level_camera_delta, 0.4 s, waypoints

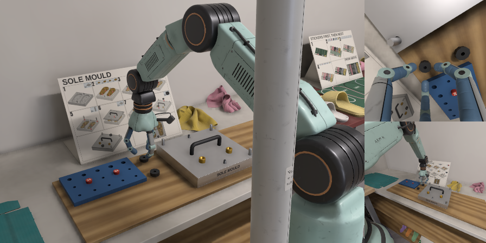R -111 601 1000, 0 100 0, -43 0 -90, 42, tips 0 -29 147, 25 15 147, -25 14 146. Base. Camera 657, 1 44 90, 100 -3 0

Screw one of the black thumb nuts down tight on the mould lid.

R501518500500500500495t500501500i499500500m500500501 B500500500
